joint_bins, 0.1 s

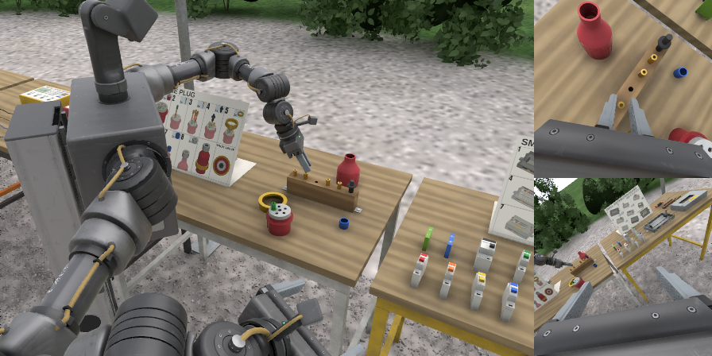R joints 109 129 -73 116 -63 39 -92, 279 -586 1196, 81 41 -42, 33 -91 -25, 110. L joints 93 32 -100 105 -61 -20 -47, 599 157 973, 42 -21 -88, -44 -90 0, 22. Torso joints 768. Base. Camera 67 -942 1684, 29 80 -53, 94 -34 0

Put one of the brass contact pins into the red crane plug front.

128 128 128 128 128 128 128 255 126 128 127 127 130 127 126 52 128 128 128 128
